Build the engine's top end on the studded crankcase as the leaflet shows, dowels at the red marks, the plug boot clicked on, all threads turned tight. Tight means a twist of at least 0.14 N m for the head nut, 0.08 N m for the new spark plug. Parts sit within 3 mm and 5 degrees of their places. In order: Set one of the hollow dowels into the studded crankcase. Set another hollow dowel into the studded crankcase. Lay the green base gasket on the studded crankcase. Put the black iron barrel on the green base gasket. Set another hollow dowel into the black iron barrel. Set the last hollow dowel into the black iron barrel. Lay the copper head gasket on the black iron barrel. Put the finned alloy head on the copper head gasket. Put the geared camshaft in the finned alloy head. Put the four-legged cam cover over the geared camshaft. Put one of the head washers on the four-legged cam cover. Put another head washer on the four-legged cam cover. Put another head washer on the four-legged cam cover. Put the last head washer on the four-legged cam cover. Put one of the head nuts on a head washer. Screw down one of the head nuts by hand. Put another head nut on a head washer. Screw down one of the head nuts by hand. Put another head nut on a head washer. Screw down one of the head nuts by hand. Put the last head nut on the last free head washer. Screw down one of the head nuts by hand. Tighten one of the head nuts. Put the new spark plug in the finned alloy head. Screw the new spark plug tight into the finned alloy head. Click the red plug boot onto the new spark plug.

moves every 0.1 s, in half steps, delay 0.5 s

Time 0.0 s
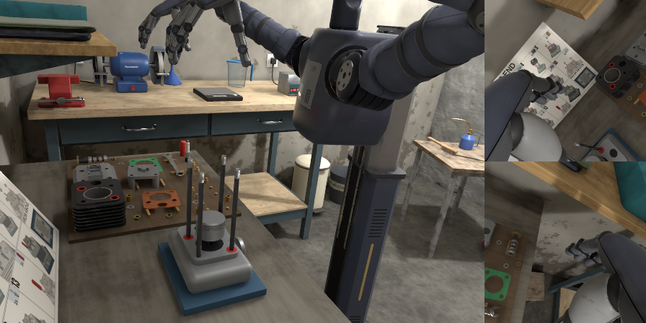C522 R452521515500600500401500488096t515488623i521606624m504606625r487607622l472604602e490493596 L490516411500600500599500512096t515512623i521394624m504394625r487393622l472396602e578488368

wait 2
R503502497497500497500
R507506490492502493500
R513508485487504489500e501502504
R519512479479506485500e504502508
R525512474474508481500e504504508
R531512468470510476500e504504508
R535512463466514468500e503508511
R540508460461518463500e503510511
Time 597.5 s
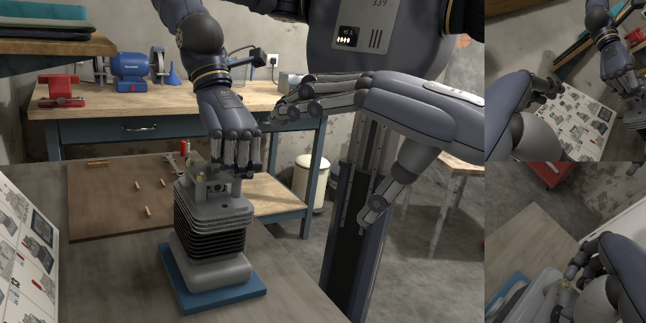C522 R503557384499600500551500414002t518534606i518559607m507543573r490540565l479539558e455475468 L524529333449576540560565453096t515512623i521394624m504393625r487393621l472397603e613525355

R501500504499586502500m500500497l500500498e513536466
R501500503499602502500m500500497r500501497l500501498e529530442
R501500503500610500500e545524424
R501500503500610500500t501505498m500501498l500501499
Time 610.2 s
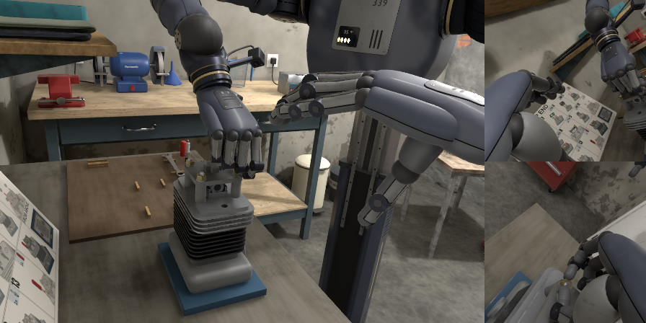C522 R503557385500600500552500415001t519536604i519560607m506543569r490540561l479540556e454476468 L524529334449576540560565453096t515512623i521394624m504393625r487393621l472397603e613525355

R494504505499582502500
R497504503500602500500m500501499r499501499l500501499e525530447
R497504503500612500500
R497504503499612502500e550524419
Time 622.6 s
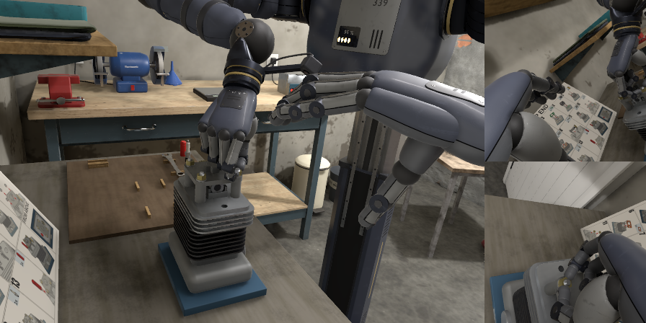C522 R503557386501600501464501407001t519536605i518560607m507544564r490542557l478541552e456488465 L524529333449576540560565453096t515512623i521394624m504393625r487393621l472397603e613525355

Ri500501500
hold
hold
hold
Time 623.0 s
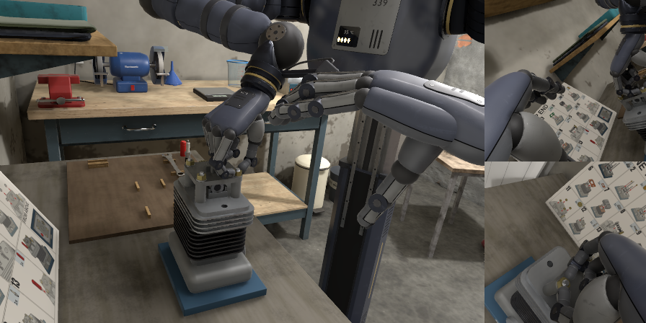C522 R503557386500600500432500427002t519535605i518561607m507544564r490542557l478541552e460491457 L524529333449576540560565453096t515512623i521394624m504393625r487393621l472397603e613525355

hold
R500500500500486500500t500499500i500501500
R500500500500468500500
R500500500500448500500
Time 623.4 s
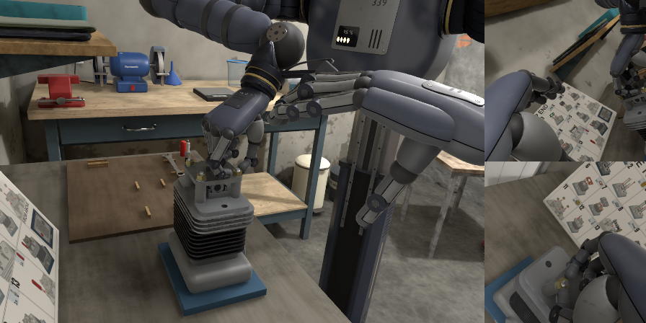C522 R502557386500600500430500429006t519533605i518563607m507543564r490541557l478540552e461491456 L523529334449576540560565453096t515512623i521394624m504393625r487393621l472397603e613525355

R500500500500430500500e469480551
R500500500501416498500t500499500r500500501
R500500500501410498500m500500501e476470549 Le502500501
R501500498499412497500m500500502r500500502l501500501
R501500496499420497500m500500502e496454513
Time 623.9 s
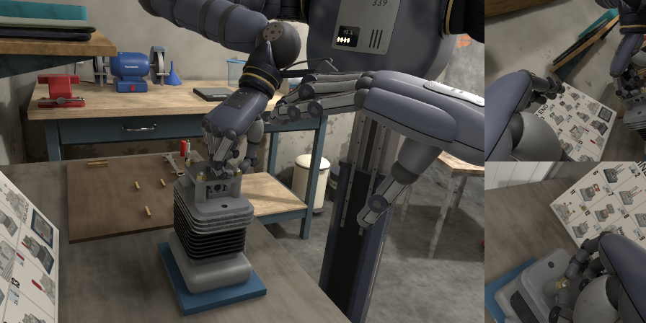C522 R503557386500600500439500421007t519532605i518564607m507543564r490541557l478540552e459490459 L524529333449576540560565453096t515512623i521394624m504393625r487393621l472397603e613525355

R501498496498440499500m500500502r500500502l500500501
R501498496498460499500t499502501i500498501m499500508r500499507l500499506e507470492
R501498498501478498500t498504501i500496501
Rt499504501i500496500
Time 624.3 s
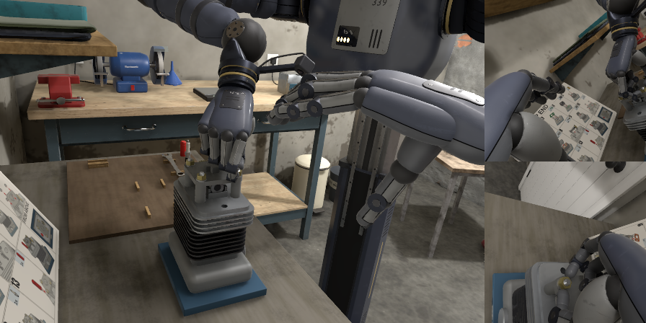C522 R503557386500600501493501400008t519531605i518564607m507543564r490541558l478540553e454485469 L523529334449576540560565453096t515512623i521394624m504393625r487393621l472397603e613525355

Ri501495500
Rt500498499i500498499
Rt501504496i501493496m500500499r500500499l501500499
Rt502512493i503487492m501500497r500500497l501500497
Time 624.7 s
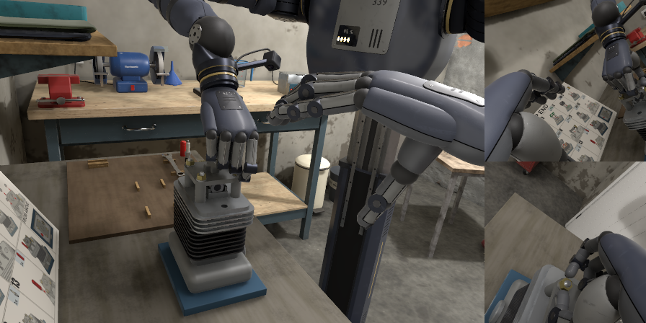C522 R503557385499600500536500407008t519531605i518564607m507543567r490541560l478540554e454477469 L524529333449576540560565453096t515512623i521394624m504393625r487393621l472397603e613525355

Rt502518490i504482488
Rt502517491i503483489m500500497r500500497
R501502503500506500500t502518490i501481488m500500497r500500497l500500498
R497502501499516502500m500500497l500500498
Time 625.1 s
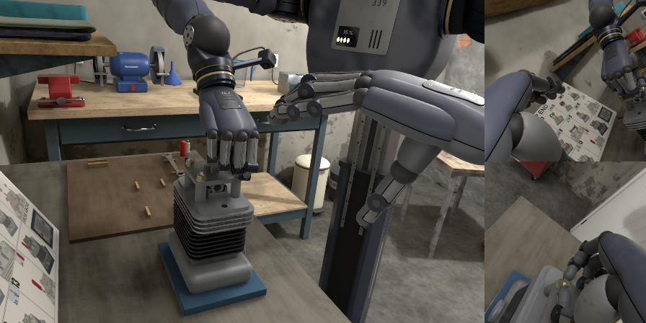C522 R503557385500600500542500409002t518535607i518560608m506543573r490540566l478539559e454477469 L523529334449576540560565453096t515512623i521394624m504393625r487393621l472397603e613525355

R496502501500528500500m500500497r500500497l500501498
R495502503500538500500m500500497r500500497l500501498
R493502502500544500500
R493502502500544500500i503482488m500500497r499501498l500501498
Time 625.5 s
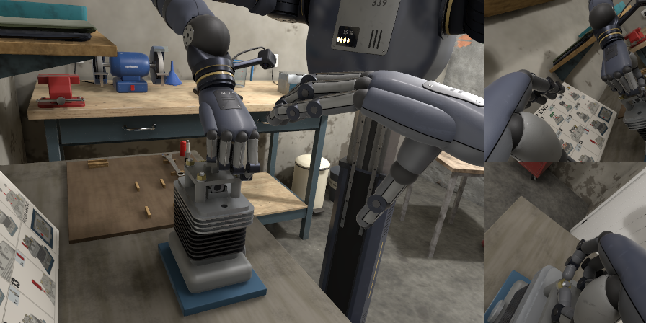C522 R503557385500600501542500409001t517535605i519559608m507543570r491540563l479539556e454477469 L523529333449576540560565453096t515512623i521394624m504393625r487393621l472397603e613525355

R495502503500536500500
R495502503500526500500t502517490m500501498l500501498
Rt502516490i503483488r500501499
R494502500499504502500t502516491i503483489m500502499
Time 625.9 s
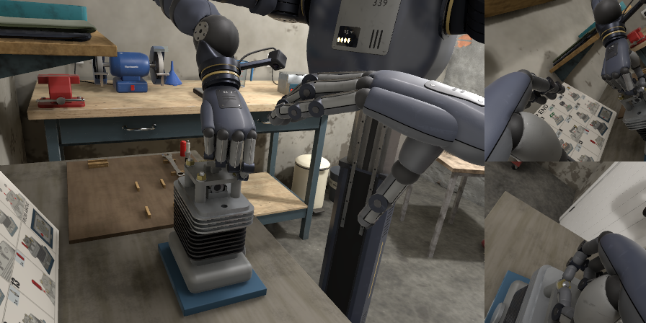C522 R503557385500600500528500404001t518535605i519559608m506543567r491540560l479540554e454478469 L524529333449576540560565453096t515512623i521394624m504393625r487393621l472397603e613525355

Rr500502499
hold
R494502500500502500500
R493502502500508500500
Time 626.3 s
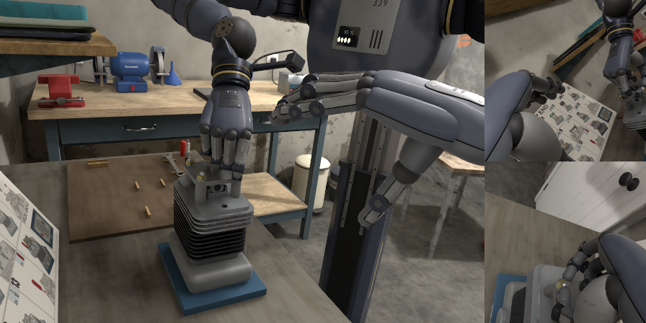C522 R503557385501600500498500400001t518535606i519559608m506544563r490541557l478541552e454482469 L524529333449576540560565453096t515512623i521394624m504393625r487393621l472397603e613525355

R493502502500516500500
R495502503500528500500
R495502503500540500500e508506482
R494502505500544500500
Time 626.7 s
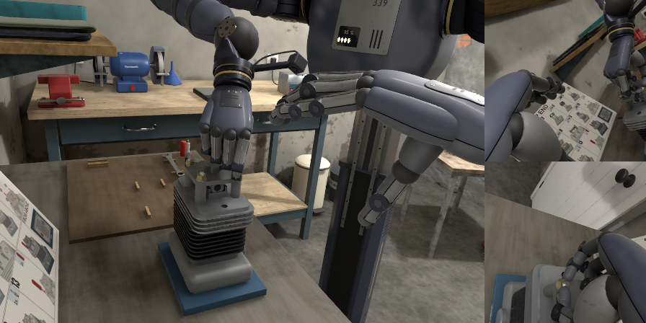C522 R503557385500600500497500400002t518535606i519559608m506545562r490543556l478542551e454482468 L524529334449576540560565453096t515512623i521394624m504393625r487393621l472397603e613525355

R494502505500544500500
R494502505500536500500
R495502503502524501500
R495502503502514501500
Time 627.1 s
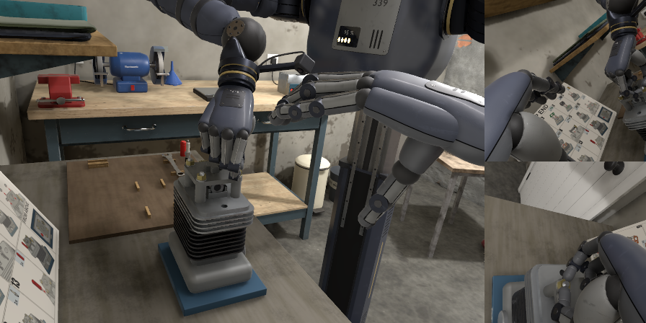C522 R503557385500600500481500402002t518536606i519559608m506545562r490543556l478542551e454483467 L524529333449576540560565453096t515512623i521394624m504393625r487393621l472397603e613525355

hold
hold
R495502503500508500500
R496502505500518500500
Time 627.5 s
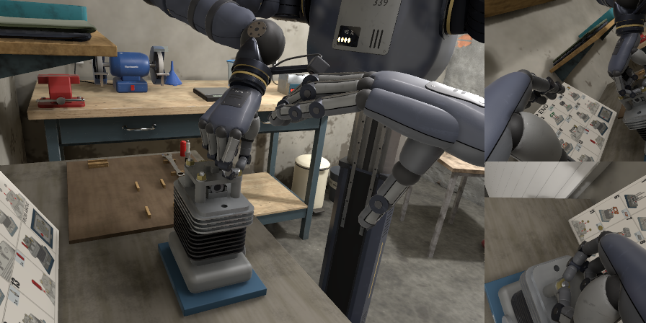C522 R503557385500600499456500410002t518536606i519559608m506545562r490543556l478542551e457485463 L524529333449576540560565453096t515512623i521394624m504393625r487393621l472397603e613525355

R496502505500530500500
R496502505500540500500e517502472
R496502505502544501500
R496502505502542501500
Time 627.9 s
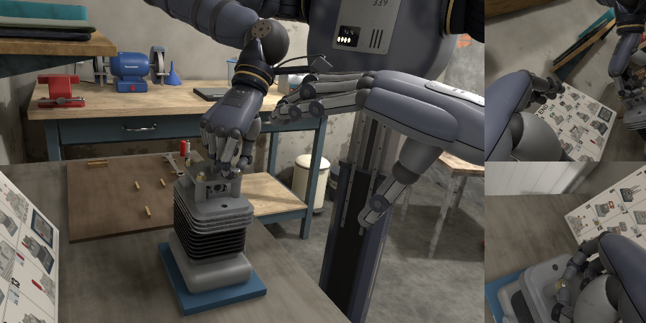C522 R503557385500600500451500413002t518536606i519559608m506545562r490543556l478542551e457486461 L524529333449576540560565453096t515512623i521394624m504393625r487393621l472397603e613525355

R496502505500534500500
R496502505500524500500t502515491i503484489
hold
hold
